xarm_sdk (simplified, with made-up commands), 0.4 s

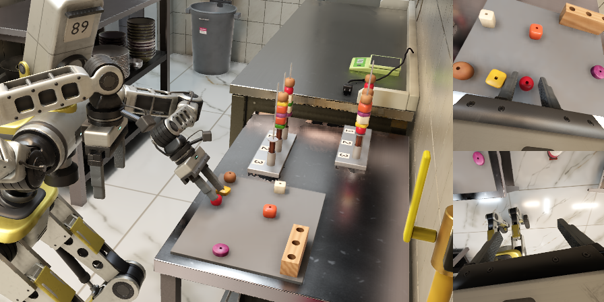R 279 -292 276, 0 0 -100, 0 -100 0, 110. L 444 58 52, 70 -11 -71, -16 -99 0, 42. Base. Camera 603 -1158 812, -10 88 -46, 99 14 5
right.set_servo_cartesian([279.0, -291.8, 276.4, -180.0, 0.0, 0.0])
right.set_gripper_position(850)
left.set_servo_cartesian([443.6, 57.6, 51.7, -179.6, -45.1, -9.2])
left.set_gripper_position(323)
base.move(0.0, 0.0, 0.0)

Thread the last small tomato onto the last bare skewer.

right.set_servo_cartesian([279.2, -291.6, 276.4, -180.0, 0.0, 0.0])
left.set_servo_cartesian([443.5, 57.8, 29.8, -179.8, -45.0, -9.1])
